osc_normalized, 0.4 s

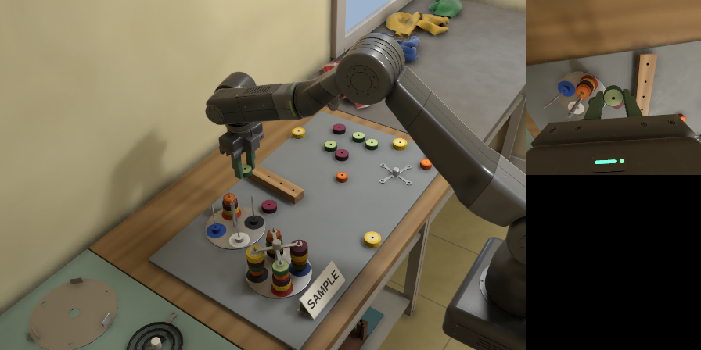R 739 52 112, 0 0 -100, -5 -100 0, 35. Base. Camera -3 862 983, 50 -59 -63, -79 -60 -6

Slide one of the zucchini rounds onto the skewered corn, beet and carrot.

[-0.007, 0.373, 0.106, 0.000, 0.000, 0.000, 0.38, 0.000, 0.000, 0.000]
